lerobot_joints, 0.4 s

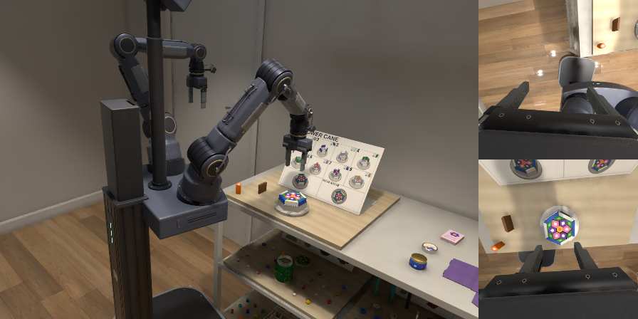R joints 0 32 9 96 -29 59 11, 482 -184 215, 0 0 -100, 25 -97 0, 60. L joints 19 -19 21 112 -14 86 2, 270 268 400, 0 0 -100, 0 -100 0, 110. Torso joints 581. Base. Camera -514 -1208 776, 53 76 -36, 83 -56 4
{"right_j1.pos": -0.5, "right_j2.pos": 32.2, "right_j3.pos": 9.2, "right_j4.pos": 96.1, "right_j5.pos": -29.3, "right_j6.pos": 58.7, "right_j7.pos": 11.1, "right_grip.pos": 54, "left_j1.pos": 18.8, "left_j2.pos": -18.9, "left_j3.pos": 20.9, "left_j4.pos": 112.1, "left_j5.pos": -13.6, "left_j6.pos": 85.9, "left_j7.pos": 1.9, "left_grip.pos": 100, "t1.pos": 581.0, "forward.pos": 0.0, "left.pos": 0.0, "turn_left.pos": 0.0}

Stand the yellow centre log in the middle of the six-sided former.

{"done": true}
